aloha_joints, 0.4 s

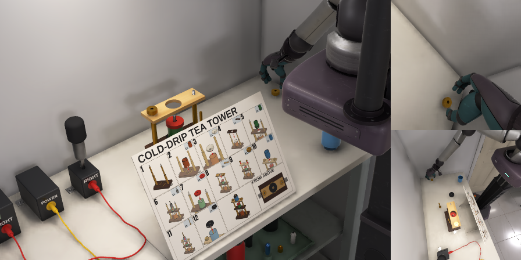R joints 57 99 32 55 0 1 -72, 578 -359 54, 0 -16 -99, 100 0 0, 46, tips 15 16 125, 24 77 125, 6 77 126, -10 40 66, -21 39 60. Torso joints 936. Base. Camera -546 1045 1170, 60 -55 -59, -70 -71 -5
[0.991, 1.736, 0.554, 0.954, 0.000, 0.022, -1.254, 0.48, 0.015, 0.016, 0.125, 0.024, 0.077, 0.125, 0.006, 0.077, 0.126, -0.010, 0.040, 0.066, -0.021, 0.039, 0.060, 0.936, 0.000, 0.000, 0.000]

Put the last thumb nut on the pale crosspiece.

[0.982, 1.835, 0.593, 0.830, -0.030, 0.058, -1.283, 0.40, 0.015, 0.020, 0.124, 0.023, 0.075, 0.125, 0.006, 0.074, 0.125, -0.010, 0.040, 0.066, -0.021, 0.039, 0.059, 0.936, 0.000, 0.000, 0.000]
